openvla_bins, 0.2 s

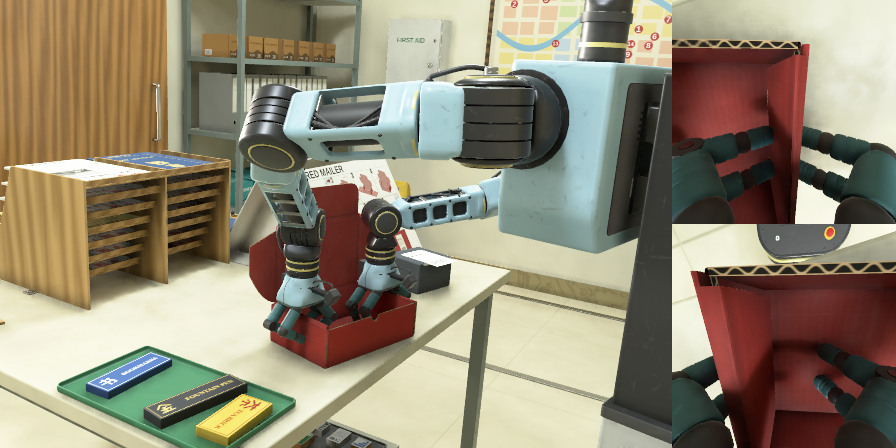R 87 201 1347, 0 96 28, -73 19 -66, 61, tips 19 -38 120, 19 39 120, -19 39 120, -19 -38 120. L -65 217 1206, -4 97 24, -72 14 -68, 14, tips 19 15 107, 19 -15 107, -19 -15 107, -19 15 107. Base. Camera 516, 5 -97 -23

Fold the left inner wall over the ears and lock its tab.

128 128 128 128 128 128 147 128 128 128 128 128 128 128 128 128 128 128 128 128 128 128 128 128 128 1 128 128 128 128 129 127 128 129 127 128 126 127 128 128 128
